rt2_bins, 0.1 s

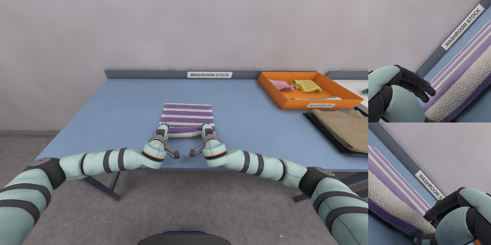R 572 -97 824, 53 -1 -85, 85 -2 53, 11, tips 13 27 105, 17 52 105, 3 51 105. L 565 86 827, 53 -1 -85, -85 2 -53, 40, tips 13 -13 104, 18 -65 105, 3 -66 105. Base. Head 0 34. Camera 191 0 1295, 69 0 -72, 0 -100 0

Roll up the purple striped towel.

0 128 128 128 128 128 128 222 128 128 128 128 128 128 128 128 128 129 129 127 128 128 128 188 128 126 128 128 131 128 128 131 128 128 128 128 128 128
